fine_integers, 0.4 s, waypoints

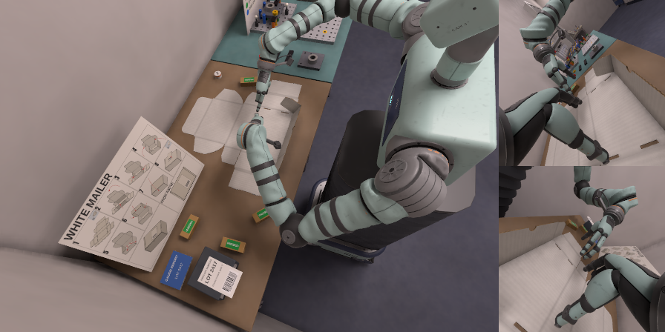R 492 -91 117, 12 11 -99, 0 99 11, 58, tips 14 -8 104, 13 88 104, 5 37 62. L 459 48 110, 12 -11 -99, -27 95 -13, 81, tips 13 10 103, 17 -88 105, 4 -90 106. Base. Camera 228 515 896, 25 -38 -89, -93 -34 -12
49249,-9101,11671,80,30167,1663,5806,1357,-814,10396,1284,8832,10406,525,3672,6245,45924,4754,11010,-4199,30070,-1848,8060,1296,1014,10330,1736,-8772,10470,387,-9024,10555,0,0,0

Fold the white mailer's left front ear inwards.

49820,-4797,8287,24,29343,24,6084,1228,-1064,10307,1290,8843,10402,509,3661,6318,40823,8792,9938,-8636,29365,-2994,8060,1273,947,10356,1782,-8805,10482,392,-9017,10560,1,-6,1
